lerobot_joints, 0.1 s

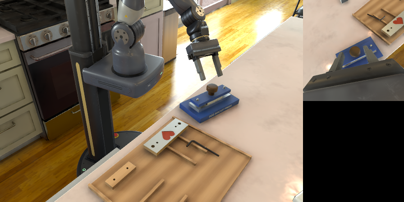R joints -5 13 123 -74 31 -73, 445 -73 127, 54 -44 -72, -63 -77 0, 60. Torso joints 529. Base. Camera 630 -897 609, -37 72 -59, 89 46 0
{"j1.pos": -5.5, "j2.pos": 13.3, "j3.pos": 122.8, "j4.pos": -73.9, "j5.pos": 30.8, "j6.pos": -73.1, "grip.pos": 55, "t1.pos": 529.5, "forward.pos": 0.0, "left.pos": 0.0, "turn_left.pos": 0.0}

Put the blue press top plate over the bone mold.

{"j1.pos": -8.1, "j2.pos": 5.8, "j3.pos": 121.8, "j4.pos": -61.1, "j5.pos": 35.9, "j6.pos": -86.3, "grip.pos": 55, "t1.pos": 529.4, "forward.pos": -0.2, "left.pos": -0.2, "turn_left.pos": 0.0}
